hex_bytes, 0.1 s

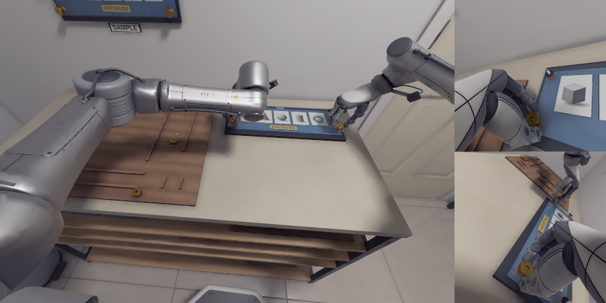R 407 461 540, 0 100 2, -100 0 3, 23, tips 15 32 134, 26 73 136, 7 70 136, -10 43 71. L 19 462 570, 1 100 0, 60 -1 -80, 23, tips 15 -30 135, 26 -70 136, 6 -69 136, -10 -44 71. Base. Camera 509, 0 75 66, 100 0 0

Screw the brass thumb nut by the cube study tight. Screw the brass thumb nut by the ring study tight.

7FE7F67FE7FD808750D2F7FF80D7FA8008008008008008008008008007FE8007F780280374CD91800800800800800800800800800800800800800800800
